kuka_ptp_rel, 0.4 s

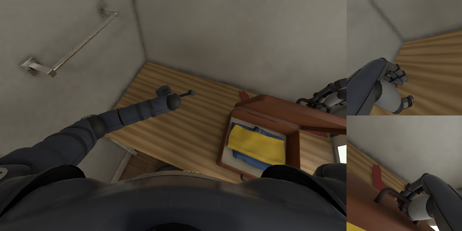R joints 51 116 -68 126 66 -43 52, 361 -515 1179, -2 1 -100, 92 -40 -3, 0, tips 16 45 123, 23 54 125, 6 50 123, -10 43 56, -22 42 51. L joints 41 14 -75 90 -5 -90 92, 545 34 967, 19 5 -98, -91 -37 -19, 31, tips 14 -24 124, 21 -70 125, 4 -70 125, -12 -70 121, -28 -72 110. Torso joints 896. Base. Head 0 63. Camera 115 -1 1587, 45 0 -89, 0 -100 0

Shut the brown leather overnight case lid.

R: PTP_REL {A1 -0.94, A2 -7.35, A3 4.96, A4 -1.66, A5 -0.34, A6 -4.87, A7 -0.90}
R: GRIP(0.4)
R: SET_thumb({thumb_x -0.5, thumb_y 1.3, thumb_z -0.6})
L: PTP_REL {A1 0.04, A2 -0.39, A3 0.01, A4 -0.38, A5 -0.06, A6 0.00, A7 -0.03}
L: GRIP(30.9)
SET_base({forward 0.0, left 0.0, turn_left -4.11})
